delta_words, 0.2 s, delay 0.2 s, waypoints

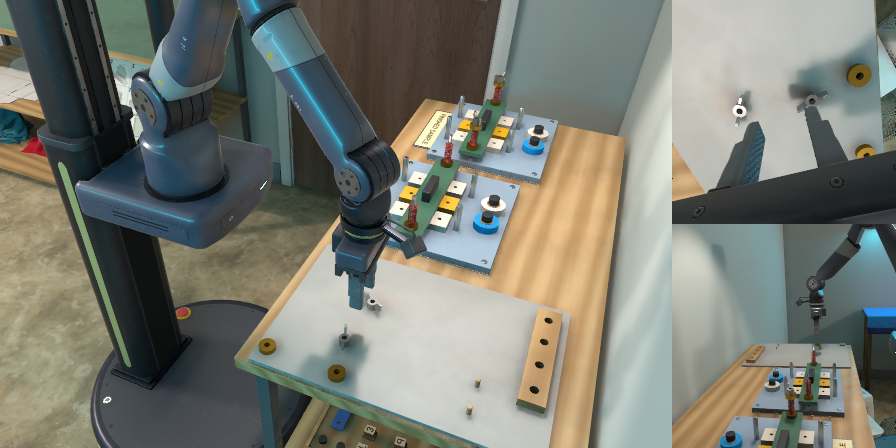R 44 646 653, 1 100 1, -39 1 -92, 40. Base. Camera 1531, 0 62 79, 100 -1 0

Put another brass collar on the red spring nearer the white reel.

R left 30 down 35 near 70 tipnear 1 cw 1 B500500500
